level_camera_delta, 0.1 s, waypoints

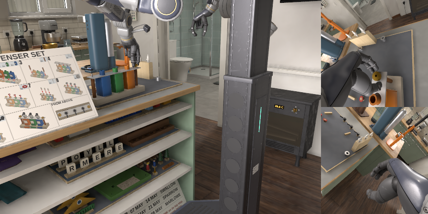R 219 100 1599, 0 100 0, -87 0 49, 34, tips 15 22 124, 24 72 126, 6 71 125, -10 40 66, -21 39 59. L -134 217 1343, -1 100 -1, -16 -1 -99, 30, tips 15 -24 124, 24 -69 125, 6 -70 126, -10 -40 64, -21 -38 57. Base. Camera 1247, -1 32 95, 100 3 0

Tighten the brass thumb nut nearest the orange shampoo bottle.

R500500500500498500501t500499500i500500500m500500500r500500500l500500499 L499500500501457500500t500501500i500500501m500500500r500500502l500499502 B501500500
